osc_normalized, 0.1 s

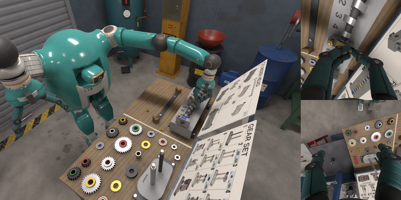R 418 -319 1205, 0 0 -100, 0 100 0, 126, tips 0 -75 146, 12 74 147, -12 74 147. L 642 348 978, -1 -3 -100, 83 55 -2, 1, tips 0 10 145, 12 -8 146, -12 -8 146. Base. Camera 901 -341 1629, -49 53 -70, 73 69 1

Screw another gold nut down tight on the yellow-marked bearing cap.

[0.000, 0.000, 0.000, 0.000, 0.000, 0.000, -1.00, 0.000, 0.000, 0.000, 0.000, 0.000, 0.000, 0.000, 0.000, 0.000, -0.005, -0.006, -0.001, -0.002, -0.004, -0.347, 1.00, 0.000, 0.000, 0.000, 0.000, 0.000, 0.000, 0.000, 0.000, 0.000, 0.000, 0.000, 0.000]
